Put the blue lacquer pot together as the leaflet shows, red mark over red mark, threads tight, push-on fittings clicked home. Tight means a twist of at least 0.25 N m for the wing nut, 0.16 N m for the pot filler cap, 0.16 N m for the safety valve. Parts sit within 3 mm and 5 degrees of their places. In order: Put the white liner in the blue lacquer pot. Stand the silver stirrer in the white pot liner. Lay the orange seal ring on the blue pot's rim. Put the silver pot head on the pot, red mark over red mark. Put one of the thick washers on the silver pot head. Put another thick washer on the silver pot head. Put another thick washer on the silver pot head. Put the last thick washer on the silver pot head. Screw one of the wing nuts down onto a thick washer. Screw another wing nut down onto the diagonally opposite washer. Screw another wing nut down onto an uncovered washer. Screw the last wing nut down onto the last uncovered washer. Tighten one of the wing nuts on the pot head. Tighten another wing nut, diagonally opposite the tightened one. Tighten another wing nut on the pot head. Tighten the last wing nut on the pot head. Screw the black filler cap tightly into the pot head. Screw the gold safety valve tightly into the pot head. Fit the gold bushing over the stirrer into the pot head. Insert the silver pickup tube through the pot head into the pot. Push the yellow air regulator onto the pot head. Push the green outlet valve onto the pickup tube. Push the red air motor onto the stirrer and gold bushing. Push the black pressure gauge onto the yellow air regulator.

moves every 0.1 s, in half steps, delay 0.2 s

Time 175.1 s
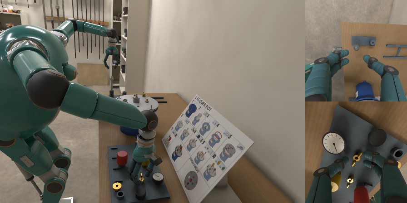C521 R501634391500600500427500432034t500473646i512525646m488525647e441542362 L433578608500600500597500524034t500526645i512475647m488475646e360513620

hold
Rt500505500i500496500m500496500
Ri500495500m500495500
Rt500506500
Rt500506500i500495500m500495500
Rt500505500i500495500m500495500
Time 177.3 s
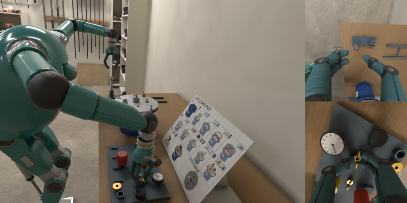C521 R501634391500600500427500432007t500488645i512515647m488511646e441542362 L433578608500600500597500524034t500526645i512475647m488475646e360513620

R481434550t500507497
R476434568500504500500
R473442576
R473444580500506500500
R472448583501508502500
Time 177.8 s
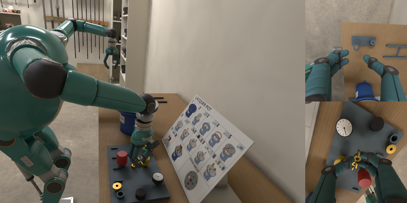C521 R497618403500600500426500433007t500488645i512515647m488510646e441534361 L433578608500600500597500524034t500526645i512475647m488475646e360513620

R471452586501508502500
R470454588500508500500
R470456588500508500500
R470456588501508502500
R470458588501508502500i500491497m500497499
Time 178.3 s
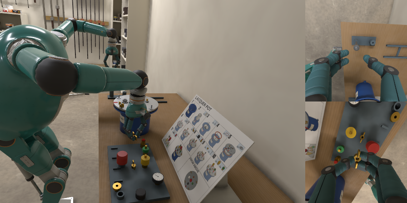C521 R489604426500600500421500438006t500488645i512515647m488509646e448535367 L433578608500600500597500524034t500526645i512475647m488475646e360513620

R470460588500508500500e545502550
R470460588500510500500t500508497
R469462591501510502500
R467466592501508502500
R469464591502510499500
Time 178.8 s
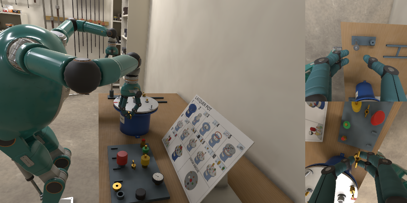C521 R481593451500600499416500445006t500489645i512515647m488509646e460536382 L433578608500600500597500524034t500526645i512475647m488475646e360512620

R469466591502510499500
R470470593500510500500i500490497m500496499
R468472594500510500500t500508497
R468474594501510502500
R468480594503508501500
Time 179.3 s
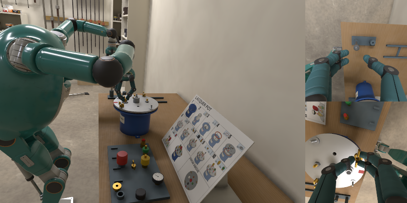C521 R473584476500600500412500453006t500489645i512515647m488509646e471536405 L433578608500600500597500524034t500526645i512475647m488475646e360512620

R467486596502508499500e515486596
R467496596500510500500
R469508591500508500500
R478524567502504499500
R486534542
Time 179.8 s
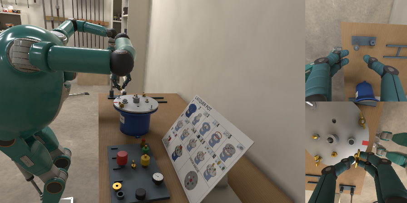C521 R464580502500600499408499461006t500488646i512514647m488509646e475534432 L433579608500600500597500524034t500526645i512475647m488475646e360513620

R495526518
hold
hold
hold
hold
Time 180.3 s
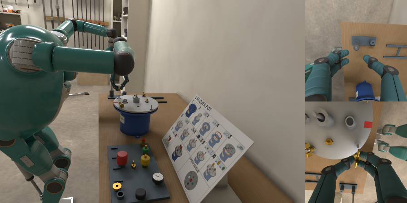C521 R461586510500600500408500462006t500488646i512514647m488509646e474537437 L433578608500600500597500524034t500526645i512475647m488475646e360513620

R500504496499502498500
R501508488498502496500
R503512479498500495500i500490496m500497499
R504516476496500495500
R503518483497500497500
R501516493
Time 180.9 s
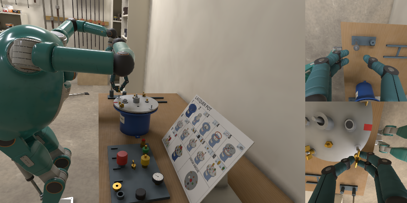C521 R462588507503600499407502462006t500488646i512514647m488509646e475538434 L433578608500600500597500524034t500526645i512475647m488475646e360513620

R499512498
R500510500
R500506500
hold
hold
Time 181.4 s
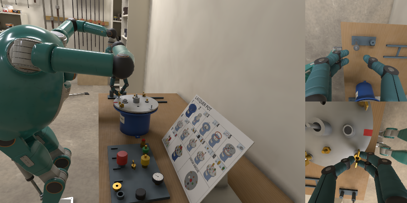C521 R462591505504600498407503462006t500488646i512514647m488509646e475539433 L433578608500600500597500524034t500526645i512475647m488475646e360513620

R500504500
R500510500
R500514500
R500512500499504498500
R500508500499520498500
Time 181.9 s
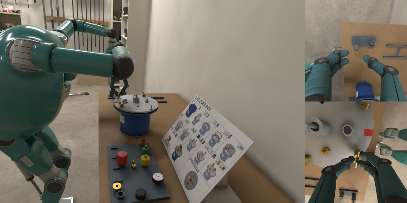C521 R462593505504600498407503462006t500488646i512514647m488509646e475540433 L433578608500600500597500524034t500526645i512475647m488475646e360513620

R500502500500540500500
R502502499501564502500
R501504497503582501500
R501504497502590499500
R501502497500588500500
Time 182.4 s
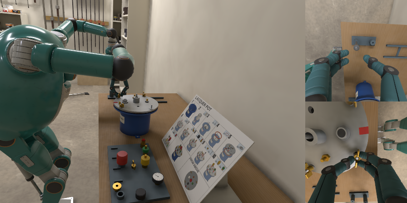C521 R463594505503600496400503498006t500488646i512514647m488509646e474542434 L433578608500600500597500524034t500526645i512475647m488475646e360513620

R501502497501574502500
R499504498501556502500t500506497i500493497m500498499
R499502498500532500500t500502499i500498499m500499500
Rt500499500i500501500m500501500
Rt500498500i500502500m500502500
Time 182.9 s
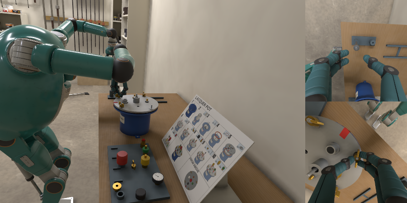C521 R463594504500600496420503559006t500488646i512513647m488509646e474543434 L433579608500600500597500524034t500526645i512475647m488475646e360513620

Rt500497500i500503500m500504500
Rt500496500i500504500m500505500
Rt500488500i500513500m500516501
Ri500510500m500518501
R500500500i500506500m500512501
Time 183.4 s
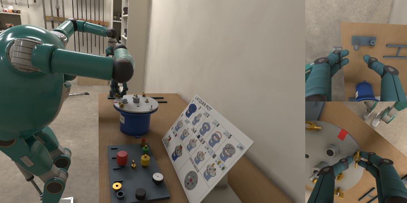C521 R463594504500600495421503561019t500481646i512519647m488515646e474543433 L433578608500600500597500524034t500526645i512475647m488475646e360513620

Ri500501500m500504500
Rm500499500
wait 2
R495492502504500500500
R488486503509500500500
R482490495507500501500
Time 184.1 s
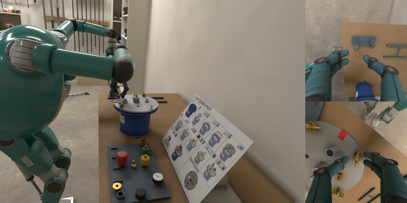C521 R462594504500600497421502561035t500473646i512526647m488525647e474543433 L433578608500600500597500524034t500526645i512475647m488475646e360513620

R475498489
R468500493
R461500502
R462500517
R470500531500500500500
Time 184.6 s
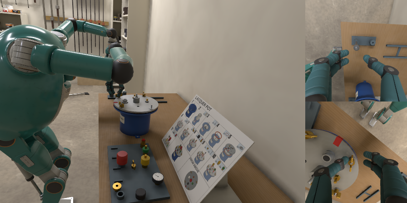C521 R455592503500600500421500561035t500473646i512526647m488525647e474544432 L433578608500600500597500524034t500526645i512475647m488475646e360513620

R489502543t500504499 L500500500
R506500546
R526500537t500505499
R540500521t500504499
R544502500
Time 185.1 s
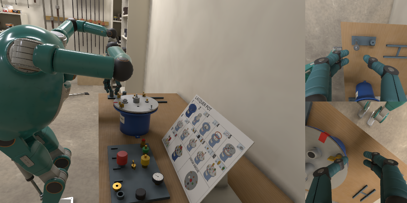C521 R453592513500600500421500561034t500475645i512526647m488525647e473543442 L433578608500600500597500524034t500526645i512475647m488475646e360513620

R541500484
R530502469t500497501
R515502460
R494502459t500494502
R479502463t500494501
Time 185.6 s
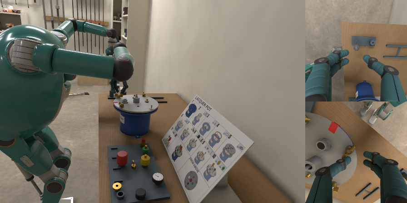C521 R462593508500600500421500561029t500479644i512526647m488525647e474543435 L433578608500600500597500524034t500526645i512475647m488475646e360513620

R464502475t500494501
R456500491t500496500
R457500511
R464500527t500501500
R480500538t500504500
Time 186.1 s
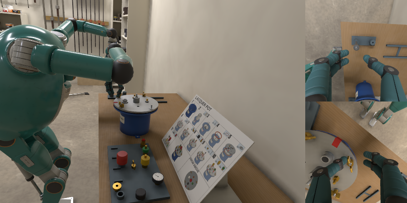C521 R454593504500600500421500561039t500469646i512525647m488525647e474544433 L433578608500600500597500524034t500526645i512475647m488475646e360513620

R498500545t500506500
R518500540t500507499
R534500531t500507499
R543500511t500504499
R544502491
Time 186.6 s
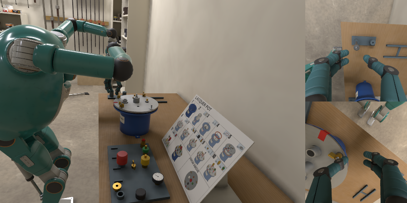C521 R455593513500600500421500561033t500475645i512525647m488525647e473544442 L433578608500600500597500524034t500526645i512475647m488475646e360513620

R534502473t500499500
R521502464t500497501
R503502459t500495501
R486502460t500494501
R471500469t500493501
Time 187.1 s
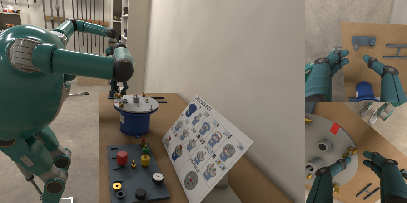C521 R462593507500600500421500561029t500479644i512525647m488525647e474544434 L433579608500600500597500524034t500526645i512475647m488475646e360513620

R459500483t500495501
R455500503
R459502521
R475502536t500502500
R491500544t500504500
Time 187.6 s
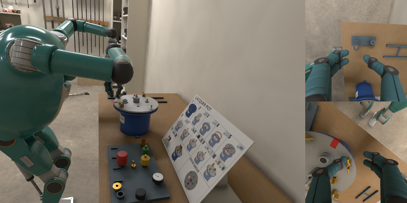C521 R452593505500600500421500561039t500469646i512525647m488525647e474544434 L433578608500600500597500524034t500526645i512475647m488475646e360513620

R510500542t500506499
R529500535t500507499
R541500518t500505499
R546500499
R539500480
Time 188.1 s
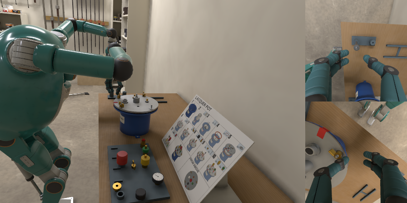C521 R456593514500600499421500561032t500476645i512525647m488525647e473544442 L433578608500600500597500524034t500526645i512475647m488475646e360513620

R527502468
R514502467t500496501
R505502472t500494501
R499500483t500494501
R498500492t500494501
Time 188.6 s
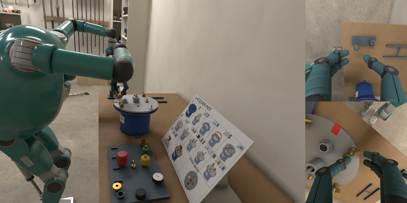C521 R462593507500600500421500561031t500477645i512525647m488525647e474544434 L433578608500600500597500524034t500526645i512475647m488475646e360513620

Rt500495501
hold
R499496498
R498474496
R502452490t500499500
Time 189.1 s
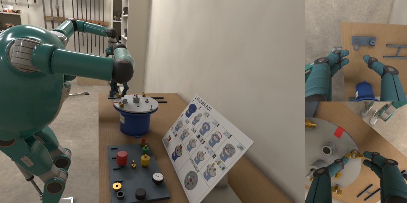C521 R462593506500600500421500561036t500472646i512525647m488525647e474544433 L433578608500600500597500524034t500526645i512475647m488475646e360513620

R511446462500492500500t500501500e504450461
R521456431500482500500t500497500i500504500m500505500e501444425
R529478410500468500500t500498500e495468403
R529502401500454500500i500504500
R529518401498446501500
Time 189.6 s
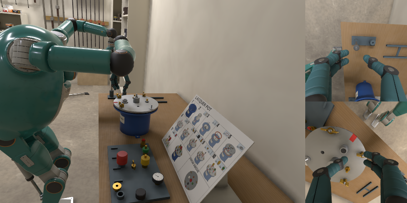C521 R466582493500600500413500550041t500470646i512528647m488528647e474533419 L433578608500600500597500524034t500526645i512475647m488475646e360512620

R530522403498442501500
R530528403498440501500
R530532403499438498500
R531536404499436498500
R529538405498436501500
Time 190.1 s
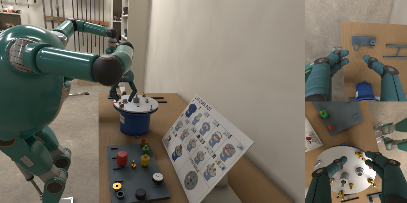C521 R474589466500600500400500498043t500469646i512530647m488530647e466536392 L433578608500600500597500524034t500526645i512475647m488475646e360513620

R529538405498436501500
R529540405497436499500
R528542408499438498500
R528544408500438500500e450484448
R528546408498438501500e457484458
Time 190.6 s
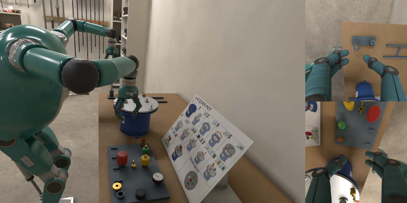C521 R482600440500600500418500443043t500469646i512530647m488530647e453535372 L433578608500600500597500524034t500526645i512475647m488475646e360513620

R528548412499440498500
R527552415499444498500
R526550418499452498500
R517548437498468501500
R511538457498482501500
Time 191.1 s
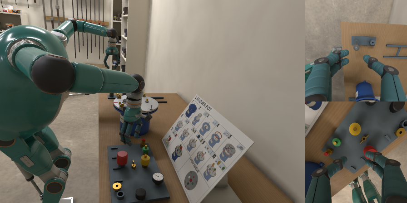C521 R490613416500600500458500409043t500469646i512530647m488530647e442533362 L433578608500600500597500524034t500526645i512475647m488475646e360513620

R506522480500492500500
hold
hold
hold
R500508500
R499520498499502498500
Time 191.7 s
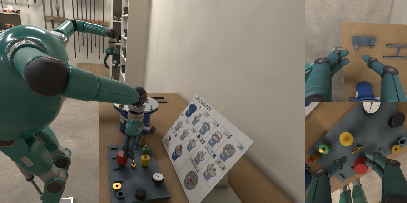C521 R491619410500600500466500406043t500469646i512530647m488530647e441534361 L433578608500600500597500524034t500526645i512475647m488475646e360513620

R499540498
R499552498
R500550500
R500538500
R500528500
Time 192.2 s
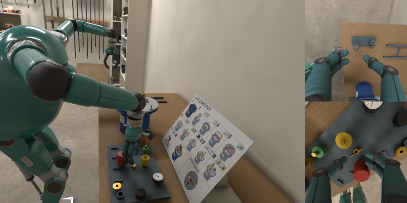C521 R491628410500600500465500406043t500469646i512530647m488530647e442539362 L433578608500600500597500524034t500526645i512475647m488475646e360513620

R500520500t500501500i500499500m500499500
R501512502t500505499i500497499m500497499
R503504503t500504500i500496500m500496500
R505500502t500503499i500498499m500498499
Rt500505498i500495499m500496499
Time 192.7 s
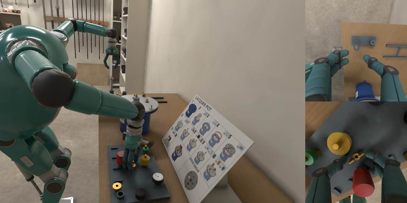C521 R491634410500600500465500406039t500472645i512528646m488529646e443542363 L433578608500600500597500524034t500526645i512475647m488475646e360513620

R504500500t500504500i500495500m500495500
R505500502t500504501m500496501
R504500500i500497501m500497501
Rt500504500i500496500m500496500
R502500499t500505500i500495500m500495500
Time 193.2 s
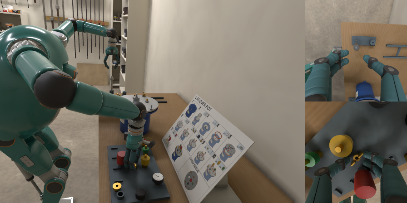C521 R492634411500600500465500406028t500477645i512523646m488523647e444542364 L433578608500600500597500524034t500526645i512475647m488475646e360513620

R502502499t500505500i500495500m500495500
Rt500505500i500495500m500495500
R499502498t500501500i500498500m500498500
R499502498t500504499i500497499m500497499
Rt500507497i500495498m500495498
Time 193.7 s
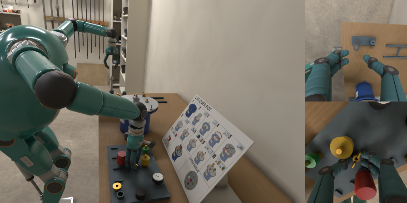C521 R493634410501600500465500406016t500484646i512517647m488517647e444543364 L433578608500600500597500524034t500526645i512475647m488475646e360513620

Rt500509497i500493498m500493498
hold
Ri500494498
Ri500493498
Rt500503499i500495498m500499500
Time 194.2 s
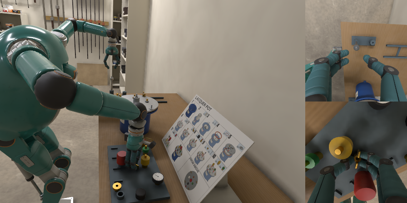C521 R493634410501600500465500406008t500488644i512515646m488512645e444543364 L433578608500600500597500524034t500526645i512475647m488475646e360513620

hold
Ri500495499
hold
R500498500
R500484500
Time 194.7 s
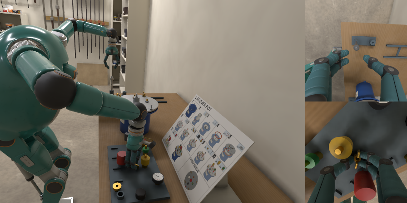C521 R493634410500600500465500406008t500488644i512515646m488512645e444543364 L433578608500600500597500524034t500526645i512475647m488475646e360513620

R500466500
R500454500
R499450503
R501446513
R504442529e507478506
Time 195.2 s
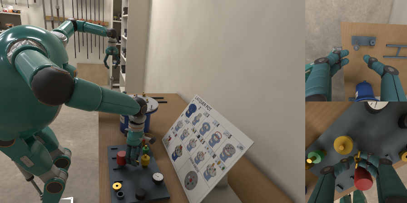C521 R493626410501600500465500406008t500488644i512515647m488512645e442538362 L433578608500600500597500524034t500526645i512475647m488475646e360513620

R510442555500498500500e525488521
R511446576500496500500
R513450586500494500500
R514452588501492502500
R513454591501490502500
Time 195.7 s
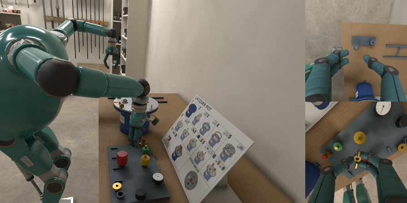C521 R495611424501600500467500406008t500488644i512515647m488512645e449536369 L433578608500600500597500524034t500526645i512475647m488475646e360513620

R513456591500490500500
R514458593500490500500
R514458593500490500500
R513458591500490500500
R513458591500490500500
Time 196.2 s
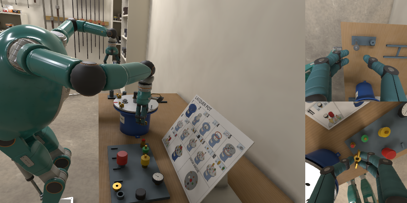C521 R498599448500600500476500403008t500488644i512515647m488512645e463539385 L433578608500600500597500524034t500526645i512475647m488475646e360513620

R514460593500490500500
R513462591500490500500t500503499i500494497
R510468575500492500500
R508476556502496499500
R504488529
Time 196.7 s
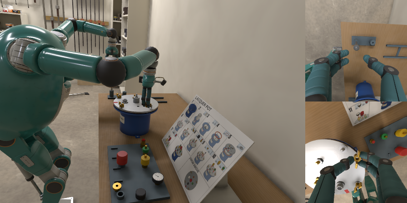C521 R502588473500600500485500401008t500487645i512514646m488512645e472537407 L433578608500600500597500524034t500526645i512475647m488475646e360513620

hold
R500500500i500496499m500498499
hold
hold
R505504498497500499500
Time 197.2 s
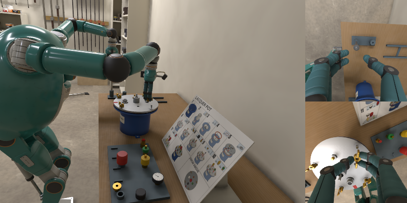C521 R503586479500600500486500401008t500487645i512514646m488512645e473536411 L433578608500600500597500524034t500526645i512475647m488475646e360513620

R512510497496500500500
R519514498494500501500
R523516496491500500500
R516516497493500499500
R506516499
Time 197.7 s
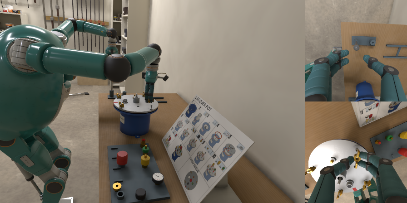C521 R506588478500600496486496401008t500487645i512514646m488512645e474537414 L433578608500600500597500524034t500526645i512475647m488475646e360513620

R502514499
R502512499
hold
hold
hold
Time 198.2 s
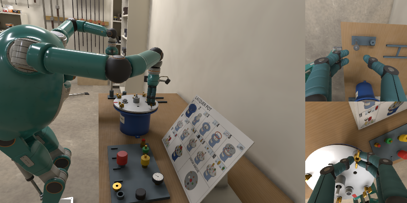C521 R507592478500600494486494401008t500487645i512514646m488511645e474538414 L433578608500600500597500524034t500526645i512475647m488475646e360513620

R500504500
R500510500
R499514498
R500512500500502500500
R500508500500520500500
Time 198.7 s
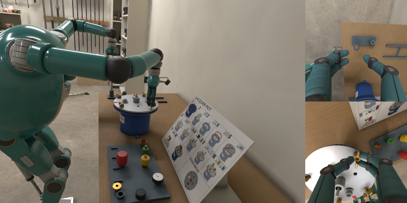C521 R507594478500600494486494401008t500487645i512514646m488511645e474539414 L433578608500600500597500524034t500526645i512475647m488475646e360513620

R502504499500542500500
R504502498501564502500
R504502498501582502500
R504502498500588500500t500505498i500495499m500497499e500498500
R503502497500586500500t500506498m500496499
